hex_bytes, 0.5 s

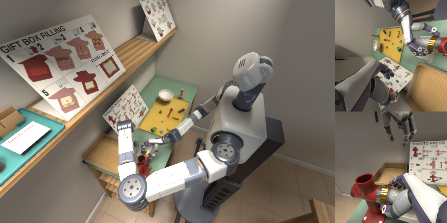R -74 953 527, -41 73 -55, -89 -18 43, 59, tips 21 13 124, 25 82 128, 4 93 125, -12 94 122, -28 95 107. L -203 802 584, -55 81 21, -62 -23 -75, 44, tips 15 -17 124, 23 -76 126, 6 -77 125, -10 -40 66, -21 -39 59. Base. Camera 1891, 5 72 70, 100 -6 0

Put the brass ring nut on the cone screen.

81B80482580080080061E7E573B81A8168B181080080E800800811800800800800800800800800800800891800800800800800800800800800800800800800800800800800800
